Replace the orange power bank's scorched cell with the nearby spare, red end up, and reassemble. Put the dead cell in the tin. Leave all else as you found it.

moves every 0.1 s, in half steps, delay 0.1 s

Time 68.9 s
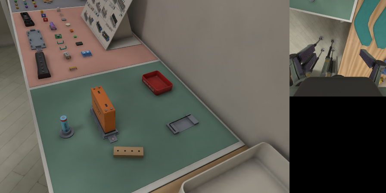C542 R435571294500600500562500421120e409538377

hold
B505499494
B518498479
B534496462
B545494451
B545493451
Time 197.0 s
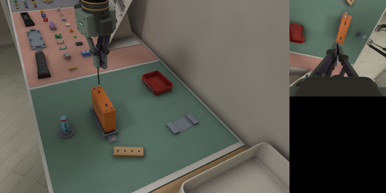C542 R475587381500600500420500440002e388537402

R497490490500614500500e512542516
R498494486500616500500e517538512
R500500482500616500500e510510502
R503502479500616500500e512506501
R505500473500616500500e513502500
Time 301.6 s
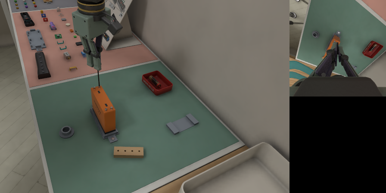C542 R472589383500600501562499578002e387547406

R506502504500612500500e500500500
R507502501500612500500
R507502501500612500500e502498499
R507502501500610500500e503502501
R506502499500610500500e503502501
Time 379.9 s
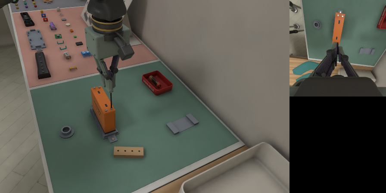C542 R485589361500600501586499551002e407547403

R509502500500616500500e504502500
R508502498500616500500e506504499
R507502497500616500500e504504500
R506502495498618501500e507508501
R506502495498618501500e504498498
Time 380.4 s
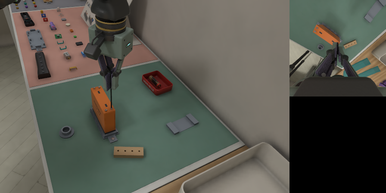C542 R487589361501600501585500448002e409548402

R504502494498618501500e506506499
R501502493500610500500e501494497
R502502495500570500500
Re497492499
hold
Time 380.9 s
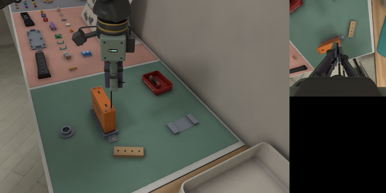C542 R488589359500600500508500400002e410547402

hold
R500494500499486498500
R498488501499468498500
R499484503500432500500
R497486504502402499500
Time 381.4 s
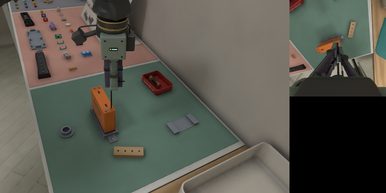C542 R487588359501600500517499401002e409545402

R495488504502386499500
R494490505500384500500e488480494
R495494504498382501500e496496500
R495500503500382500500e496498500
R494500501500382500500e496504502
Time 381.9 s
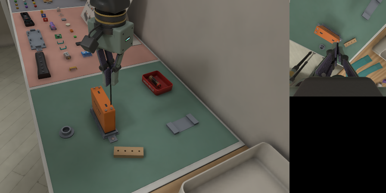C542 R486585360500600501592500461002e406538399

R493500499500382500500e496498500
R496500500500382500500e498498501
R495500498500384500500e497494499
R496500495500382500500e498502501
R496500495500382500500e500502500
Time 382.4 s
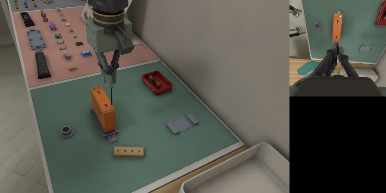C542 R485585360499600501577500563002e405537399

R497500495500384500500e501504502
R499500494500384500500e503504501
R501500493500384500500e501496497
R502500495500382500500e503502501
R503500496500380500500e502498499
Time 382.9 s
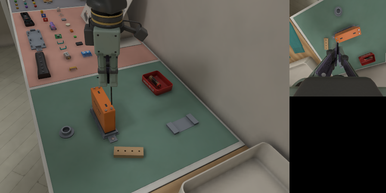C542 R484585359499600500480500598002e405537399

R505500496500382500500e503504501
R505500496500384500500e504504500
R505500497500382500500e502500499
R506500499500382500500e504502500
R506500499500384500500e502496499
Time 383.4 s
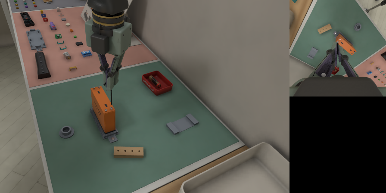C542 R485585358500600499404500526002e406537399

R506500499500384500500e495480494
R505500502500390500500e498492496
R503500501500432500500
R501500502500474500500
R500500500
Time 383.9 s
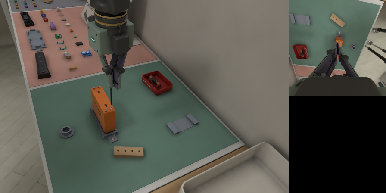C542 R487585358501600499421500438002e406536399

hold
hold
R500500500
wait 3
R502506499
R502512499501500502500
R502514499
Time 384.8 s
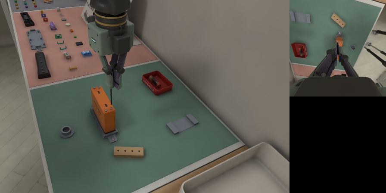C542 R487585358501600499423500437002e407536398

R500512500
R500512500
R500510500
hold
hold
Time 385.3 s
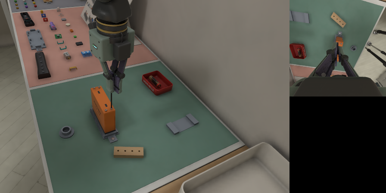C542 R487589358500600500423500437002e407537399

R499502498500512500500
R497502499500528500500e503518507
R496502497500564500500
R495500498500598500500
R493500499500614500500
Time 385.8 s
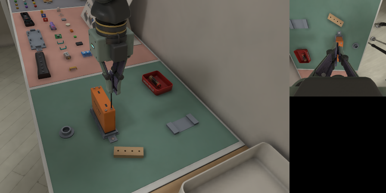C542 R487589357500600500409500458002e408540400

R493500499498618501500
R494500501500616500500e501518506
R495502503500618500500
R494500505500618500500e490500503
R496500506500620500500e492500502
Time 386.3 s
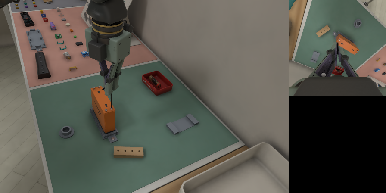C542 R485589358500600501419499559002e409548402

R496500506500620500500e489494501
R499502507500618500500e495504503
R499500507500618500500e492496502
R501500506500616500500e497506504
R503502507500618500500e496496500
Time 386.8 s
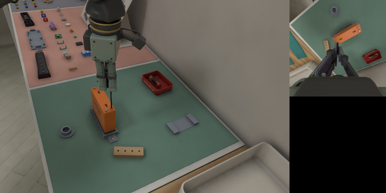C542 R484589359500600500515500599002e407547403

R505502506500620500500e503506501
R506502504500618500500e502500499
R508500503500616500500e504504500
R507500501500616500500e502498499
R509502500499616498500e504504500
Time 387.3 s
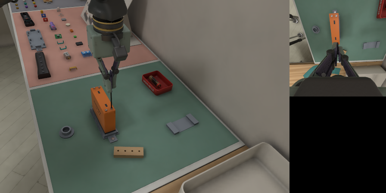C542 R485589361500600500595500532002e408548403

R508502498497616499500e506504499
R507502497498620501500e506502499
R506500495500618500500e509508500
R505500493499618498500e505498497
R504502494500616500500e506506499
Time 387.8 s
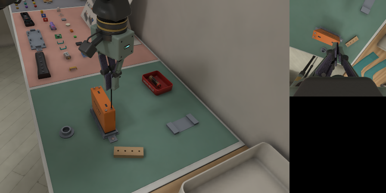C542 R487589361500600500572500430002e410548402

R503502492500610500500e504496498
R502502495498568501500e496486497
hold
hold
R500500500500500500500
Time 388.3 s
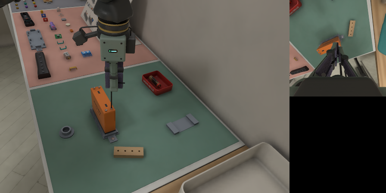C542 R488589359500600500506500400002e410546402

hold
R500500500499498498500
R500494500499486498500
R498488501500468500500
R499486503500432500500
R497488504501402497500
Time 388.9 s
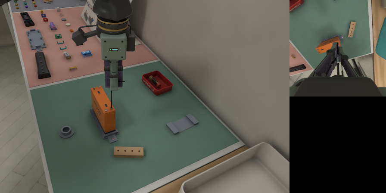C542 R488588359500600500517500402002e409545401

R494488505502388499500
R494490505500384500500e488478494
R495494504498382501500e496498500
R495498504500382500500e496502502
R494500501500384500500e496498500
